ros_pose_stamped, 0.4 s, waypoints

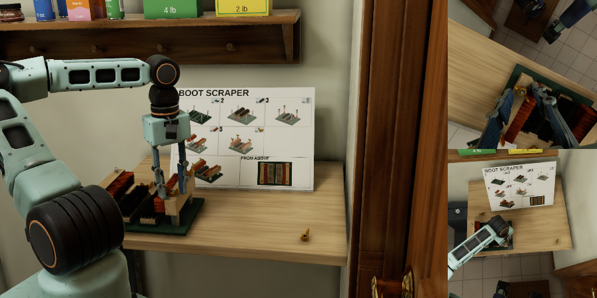R 433 152 935, 0 0 -100, -89 46 0, 41. Base. Camera -364 -527 1414, 78 52 -35, 54 -84 -5
pose: {position: {x: 0.4330, y: 0.1522, z: 0.9347}, orientation: {x: -0.517, y: 0.856, z: 0.001, w: 0.003}}
gripper: {position: 0.0412}
base: {forward: 0.0000, left: 0.0000, turn_left: 0.000}

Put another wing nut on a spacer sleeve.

pose: {position: {x: 0.4328, y: 0.1523, z: 0.9526}, orientation: {x: -0.510, y: 0.860, z: 0.001, w: 0.002}}
gripper: {position: 0.0459}
